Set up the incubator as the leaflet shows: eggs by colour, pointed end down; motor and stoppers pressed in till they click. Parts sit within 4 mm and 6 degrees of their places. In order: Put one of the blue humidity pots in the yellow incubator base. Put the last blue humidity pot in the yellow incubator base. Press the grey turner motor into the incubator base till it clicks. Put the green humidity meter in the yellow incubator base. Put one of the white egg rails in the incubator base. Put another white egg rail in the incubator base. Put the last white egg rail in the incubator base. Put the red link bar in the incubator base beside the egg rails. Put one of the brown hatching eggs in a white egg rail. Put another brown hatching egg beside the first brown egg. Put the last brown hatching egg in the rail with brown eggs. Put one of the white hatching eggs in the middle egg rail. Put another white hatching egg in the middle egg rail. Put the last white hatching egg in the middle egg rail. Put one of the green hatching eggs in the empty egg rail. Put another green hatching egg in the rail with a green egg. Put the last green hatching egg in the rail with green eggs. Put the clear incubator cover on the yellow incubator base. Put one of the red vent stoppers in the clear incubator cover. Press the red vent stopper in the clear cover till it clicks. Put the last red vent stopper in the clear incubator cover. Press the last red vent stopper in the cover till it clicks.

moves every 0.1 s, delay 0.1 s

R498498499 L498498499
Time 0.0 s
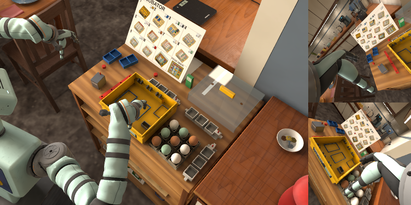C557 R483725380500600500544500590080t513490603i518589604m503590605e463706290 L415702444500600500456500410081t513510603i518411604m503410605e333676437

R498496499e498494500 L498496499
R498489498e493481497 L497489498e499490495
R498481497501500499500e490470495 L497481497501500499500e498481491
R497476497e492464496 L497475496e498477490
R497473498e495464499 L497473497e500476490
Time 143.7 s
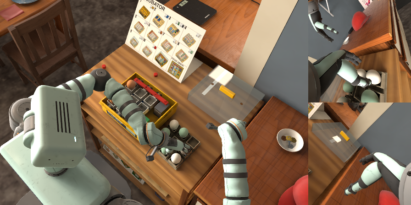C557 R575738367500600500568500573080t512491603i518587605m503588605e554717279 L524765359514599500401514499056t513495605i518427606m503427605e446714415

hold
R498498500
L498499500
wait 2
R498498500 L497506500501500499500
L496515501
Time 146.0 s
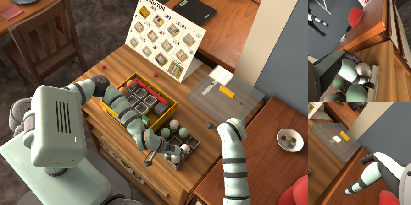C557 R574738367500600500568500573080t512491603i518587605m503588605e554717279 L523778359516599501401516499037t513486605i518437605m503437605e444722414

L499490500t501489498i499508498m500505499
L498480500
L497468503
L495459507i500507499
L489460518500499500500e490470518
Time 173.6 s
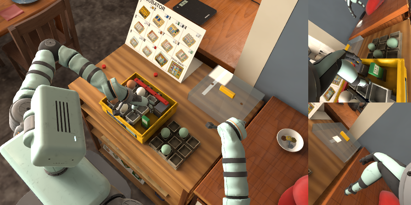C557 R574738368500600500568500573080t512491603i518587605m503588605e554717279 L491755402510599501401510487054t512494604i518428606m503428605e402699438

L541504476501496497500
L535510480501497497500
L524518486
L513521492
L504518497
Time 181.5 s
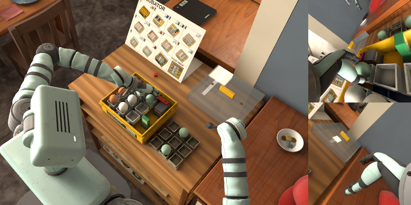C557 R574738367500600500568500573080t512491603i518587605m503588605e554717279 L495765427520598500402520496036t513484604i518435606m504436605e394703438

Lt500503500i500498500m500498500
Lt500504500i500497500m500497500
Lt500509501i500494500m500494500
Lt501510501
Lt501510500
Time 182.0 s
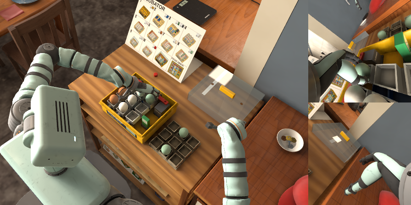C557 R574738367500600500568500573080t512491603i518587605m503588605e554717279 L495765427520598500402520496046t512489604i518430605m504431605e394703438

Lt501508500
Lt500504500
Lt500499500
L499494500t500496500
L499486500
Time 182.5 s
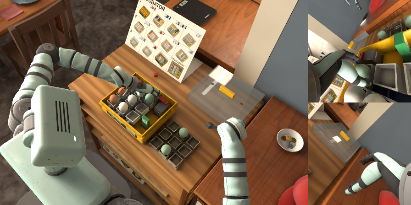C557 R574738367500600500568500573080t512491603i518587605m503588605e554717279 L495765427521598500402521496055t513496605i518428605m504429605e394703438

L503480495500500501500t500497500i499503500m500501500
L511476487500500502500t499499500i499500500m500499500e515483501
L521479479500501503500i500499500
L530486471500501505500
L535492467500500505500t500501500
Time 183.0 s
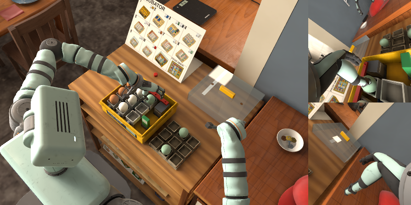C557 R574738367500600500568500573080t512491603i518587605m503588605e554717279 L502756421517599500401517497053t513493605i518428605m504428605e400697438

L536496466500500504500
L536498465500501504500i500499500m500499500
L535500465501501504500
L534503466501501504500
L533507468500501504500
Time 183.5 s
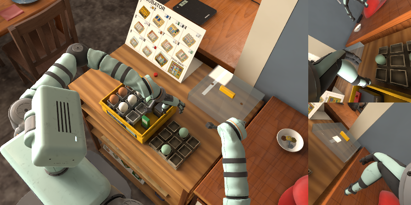C557 R574738367500600500568500573080t512491603i518587605m503588605e554717279 L522755402507600500400507498054t513494605i518427605m504427605e426697431

L528512472500500504500t500501500e538505475
L521517479500500503500
L512518488500501502500
L504515495
L499509499500500500500
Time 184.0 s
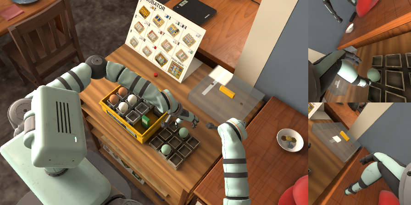C557 R575738367500600500568500573080t512491603i518587605m503588605e554717279 L534764390500600500400500499055t512495605i518427605m504427605e445702419

hold
L498500500
hold
hold
hold
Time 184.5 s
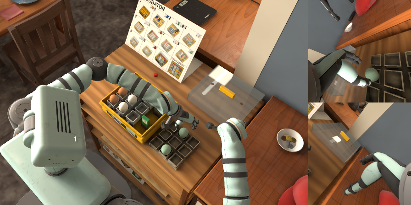C557 R574738367500600500568500573080t512491603i518587605m503588605e554717279 L534766390500600500400500499055t512495605i518427605m504427605e445702419

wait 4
L498498501
hold
hold
hold
L497507500
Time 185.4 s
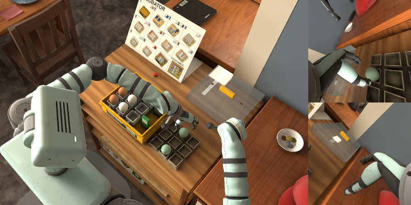C557 R574738367500600500568500573080t512491603i518587605m503588605e554717279 L534766390500600500400500499055t512495605i518427605m504427605e444702419

L496515500500500499500
L497520500
L498521500
L498517500
L498511499
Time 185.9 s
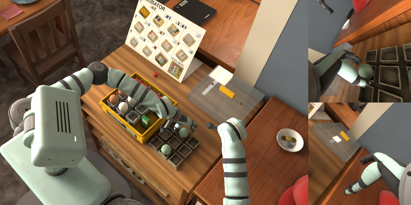C557 R574738367500600500568500573080t512491603i518587605m503588605e554717279 L533775390500600500400500499055t512495605i518427605m504427605e444708418

L498505499
hold
hold
Lt500497500i500503500m500503500
Lt500492500i500508500m500508500
Lt500488500i500512500m500512500
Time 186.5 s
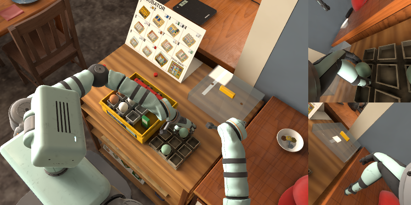C557 R574738367500600500568500573080t512491603i518587605m503588605e554717279 L533778390500600500400500499053t513494605i518428605m504428605e444711418

Lt500489500i500510500m500510500
Lt500496500i500502500m500501500
Lt501493499i500503499m500500499
L499497500t501490498i499505499m500501499
L499490500m500503499
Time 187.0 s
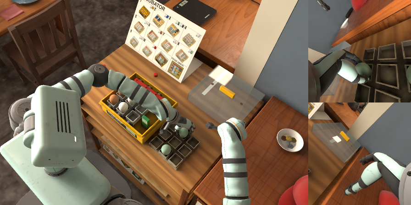C557 R574738367500600500568500573080t512491603i518587605m503588605e554717279 L533778390500600500400500499037t513485605i518436605m504436605e444711418

L498480500t500490498i499508499m500506499
L495467502i500509499
L490458504500499500500e493471511
L480459509t500489498i500507499m500504499
L468465516500499500500
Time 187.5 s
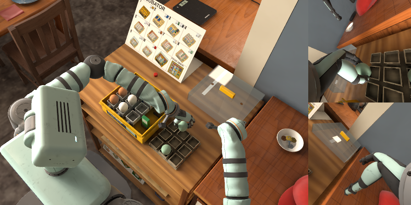C557 R574738367500600500568500573080t512491603i518587605m503588605e554717279 L530763392501600500400501498035t513485604i518438605m503437605e442702421

L460475521
L455485524
L453492524500499501500
L453497524
L454499524
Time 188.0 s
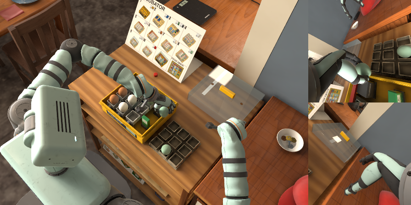C557 R574738367500600500568500573080t512491603i518587605m503588605e554717279 L508754404501600501400501497035t512485604i518438605m503437605e421693433

L455500523
L460502520499499501500
L467503517
L477504511
L487505506e490499500
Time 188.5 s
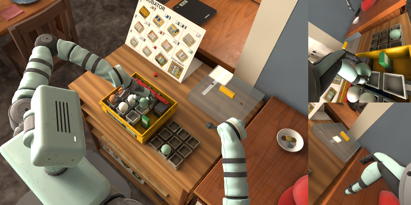C557 R574738367500600500568500573080t512491603i518587605m503588605e554717279 L487755416501600500400501496035t512485604i518438605m503437605e396691438

L494503502e497498500
hold
L499499499
hold
hold
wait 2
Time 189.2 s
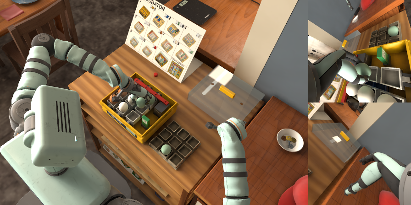C557 R574738367500600500568500573080t512491603i518587605m503588605e554717279 L485757417500600500400500496035t512485604i518438605m503437605e395691438

L500499499
hold
hold
hold
L500503499501500498500
L500508499501500496500
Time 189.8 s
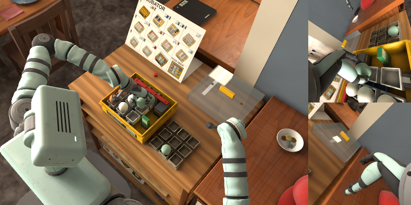C557 R574738367500600500568500573080t512491603i518587605m503588605e554717279 L486757417501600500400501496035t512485604i518438605m503437605e395691438

L499510499
L499510500500500498500
L499510499
L499510499
L499507499
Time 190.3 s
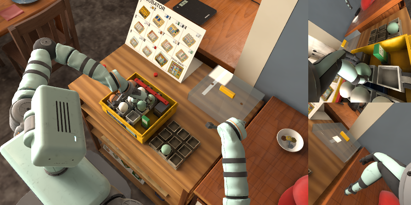C557 R574738367500600500568500573080t512491603i518587605m503588605e554717279 L486763416505600500400505496035t512485604i518438605m503437605e394696438

L499504499
hold
L499499499
hold
hold
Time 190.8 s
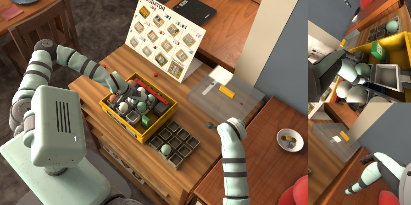C557 R574738367500600500568500573080t512491603i518587605m503588605e554717279 L486765416505600500400505496035t512485604i518438605m503437605e394698438

L499499500
hold
hold
Lt500491499i500505499m500503500
Lt500497500i500502500m500501500
Lt500501500i500499500m500499500
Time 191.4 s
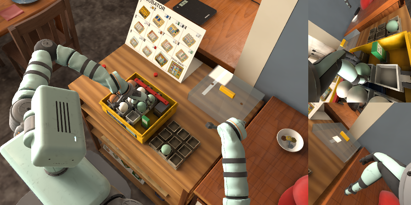C557 R574738367500600500568500573080t512491603i518587605m503588605e554717279 L486765416505600500400505496036t512485604i518437605m503437605e394698438

Lt500501500i500499500m500499500
Lt500502500i500498500m500498500
L499499499t500502500i500497500m500497500
Lt500506500i500494500m500494500
Li500493500m500494500
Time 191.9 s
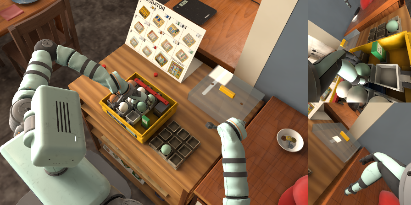C557 R574738367500600500568500573080t512491603i518587605m503588605e554717279 L486766416505600500400505496041t512488604i518435606m503435605e394698438

hold
Lt501502500
L499497499
L499490499
L500483498m500499500
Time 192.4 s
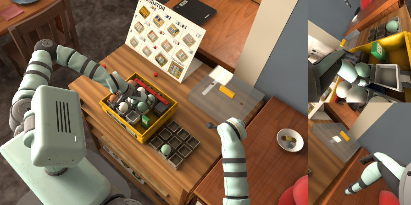C557 R574738367500600500568500573080t512491603i518587605m503588605e554717279 L486765416505600500400505496052t513493604i518428606m503429605e394697438

L505478490500500501500
L512476480
L518483468
L523491460500501501500t500501500
L525495457
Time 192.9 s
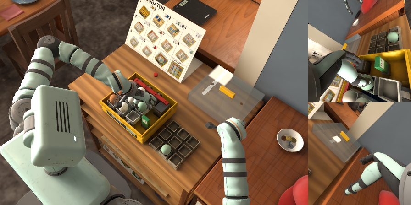C557 R574738367500600500568500573080t512491603i518587605m503588605e554717279 L491756408504600500400504496053t513493604i518428606m503428605e401693438

L525497457500501501500i500499500m500499500e546501490
L524499457500501501500
L524501457t500501500
L524505458500501500500
L522509461i500499500m501499500
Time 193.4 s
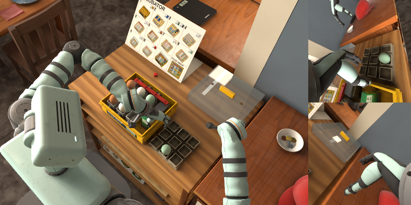C557 R574738367500600500568500573080t512491603i518587605m503588605e554717279 L505755384501600501400501497054t513494604i518427606m503427605e426695431

L517514469500501500500
L511518479500501501500m500499500
L505516489
L500512496
L498507499
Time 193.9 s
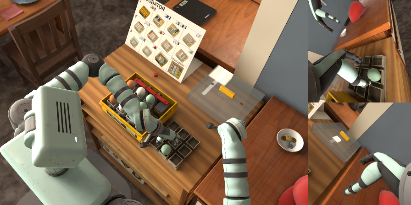C557 R575738367500600500568500573080t512491603i518587605m503588605e554717279 L514764369499600501400499499056t513495604i518427606m503426605e441702422

L498501500
hold
hold
hold
hold
hold
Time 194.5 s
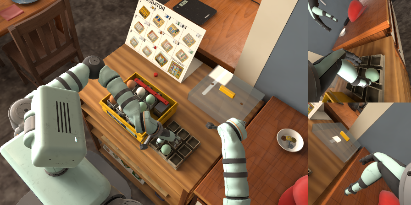C557 R574738367500600500568500573080t512491603i518587605m503588605e554717279 L514766369500600500400500499056t513495604i518427606m503426605e441704422

hold
L498499500
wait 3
L497506500
L496515500499500499500
L496520500
L497521500
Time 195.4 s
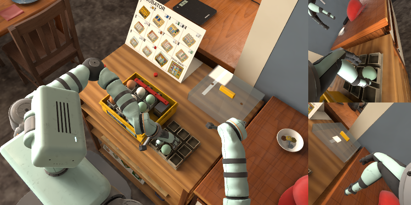C557 R574738367500600500568500573080t512491603i518587605m503588605e554717279 L513770369500600500400500499056t513495604i518427606m503426605e440707422

L498517500
L499512500
L499506500
hold
L498498500
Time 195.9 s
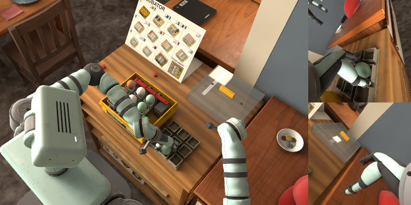C557 R574738367500600500568500573080t512491603i518587605m503588605e554717279 L512778370500600500400500499056t513495604i518427606m503426605e439714421

Lt500497500i500502500m500503500
Lt500491500i500508500m500508500
Lt500488500i500511500m500512500
Lt500489500i500511500m500511500
Lt500497500i499502500m500501500
Lt500494499i499503499m500500499
L499497500t501489498i499504499m500501499
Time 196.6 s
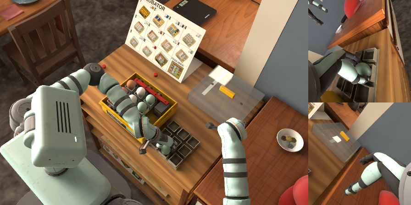C557 R574738367500600500568500573080t512491603i518587605m503588605e554717279 L512778370500600500400500499038t513486605i518436606m503436606e439714421

L499489500i500505499m500503499
L498479500t500490498i500508499m500505499e501483503
L497467501m501506499e500474505
L494457504e496468508
L486455512t500490498e487465513
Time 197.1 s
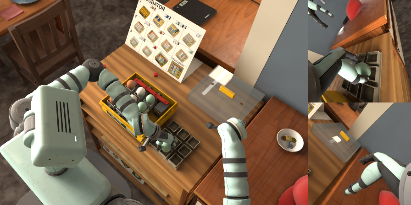C557 R575738367500600500568500573080t512491603i518587605m503588605e554717279 L512769370501600500400501499036t513484604i518436605m503436605e439707423

L477459521500499500500e474468518
L469470528
L464480533
L461490536500499501500
L461496537
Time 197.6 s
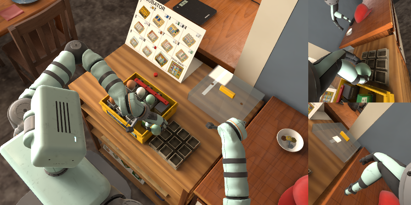C557 R574738367500600500568500573080t512491603i518587605m503588605e554717279 L500751382501600500400501498036t513485604i518437605m504437605e423692433

L461500536
L462503535
L467506530500499501500
L474509524
L484511515
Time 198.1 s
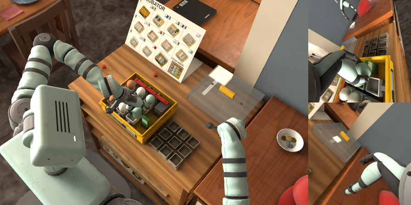C557 R574738367500600500568500573080t512491603i518587605m503588605e554717279 L480752401501600500400501497036t513485604i518437605m504437605e394690438

L492510507
L496506502t501489498i500506499m500504499
hold
L499499499
hold
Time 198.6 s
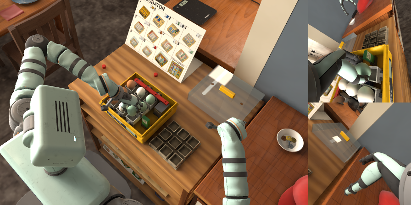C557 R574738367500600500568500573080t512491603i518587605m503588605e554717279 L476757406500600500400500496035t513485604i518437605m504437605e388692438

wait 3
L500499499
hold
L500498499
hold
hold
L498503500500499496500
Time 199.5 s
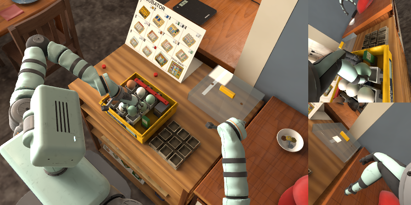C557 R574738367500600500568500573080t512491603i518587605m503588605e554717279 L476757406500600500400500496035t513485604i518437605m504437605e389692438

L498508499501499494500
L498510499501500496500
L498510499500500498500
L499510499
L499510499
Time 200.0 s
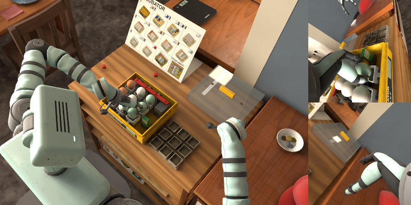C557 R574738367500600500568500573080t512491603i518587605m503588605e554717279 L476762406506600500400506495035t513485604i518437605m504437605e387697438

L499507499
L499504499
L500501499
hold
hold
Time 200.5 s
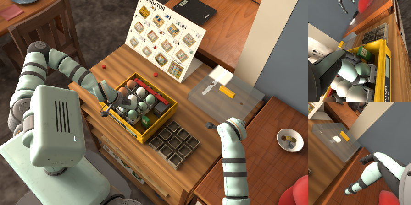C557 R574738367500600500568500573080t512491603i518587605m503588605e554717279 L476765406506600500400506495035t513485604i518437605m504437605e387701438

hold
hold
hold
L499499500t501494500i500503500m500502500
Lt500501500i500501500m500501500
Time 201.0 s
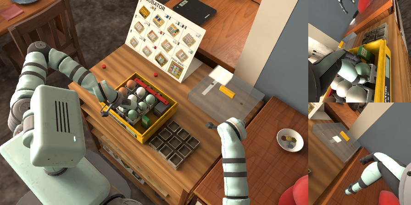C557 R574738367500600500568500573080t512491603i518587605m503588605e554717279 L476765406506600500400506495036t513485604i518437605m504437605e387701438

Li500499500m500499500
L499499499t500501500i500498500m500498500
Lt500501500i500497500m500497500
Lt500503500i500497500m500497500
Lt500506500i500494500m500494500
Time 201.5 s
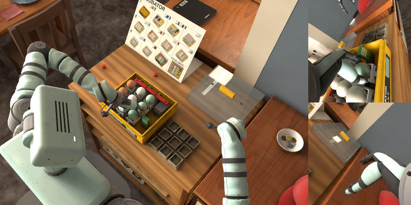C557 R574738367500600500568500573080t512491603i518587605m503588605e554717279 L476766406506600500400506495041t513488604i519434606m504434605e387701438

Li499495500
hold
hold
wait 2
L499494499
L499487499e501488501
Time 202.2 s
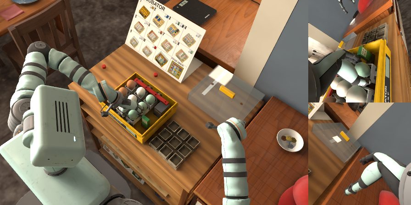C557 R574738367500600500568500573080t512491603i518587605m503588605e554717279 L476766406506600500400506495051t513493604i518429606m503429605e387701438

L498479502
L495470506500500501500
L488470513500500503500
L480478524500500503500
L477487529500500503500
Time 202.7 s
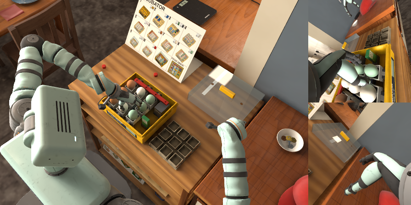C557 R574738367500600500568500573080t512491603i518587605m503588605e554717279 L473754409504600500400504495051t513493604i518429606m503429605e383690437

L479493528500500503500
L484497522
L488499515500500501500
L493499508500500501500
L497498502
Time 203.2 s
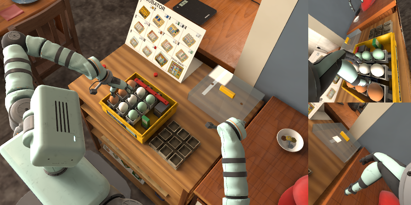C557 R574738367500600500568500573080t512491603i518587605m503588605e554717279 L463751423501600500400501495051t513493604i518429606m503429605e371683433

hold
hold
hold
B501504501
B505513504
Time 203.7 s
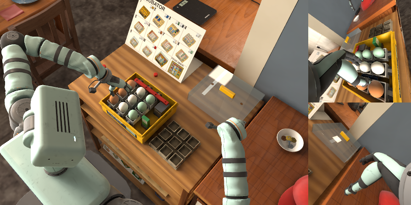C557 R574738368500600500568500573080t512491603i518587605m503588605e554717280 L463750423500600500400500495051t513493604i518429606m503429605e370683433

B511526508
B516538511
B520547513
B522551515
B522552515
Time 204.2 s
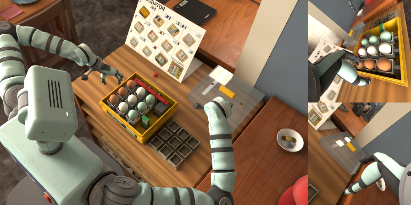C557 R563738392500600500565500576080t512491603i518587605m503588605e548717300 L450751444500600500400500491051t513493604i518429606m503429605e359683447

B520548514
B517540512
B512529509
B507516505
hold
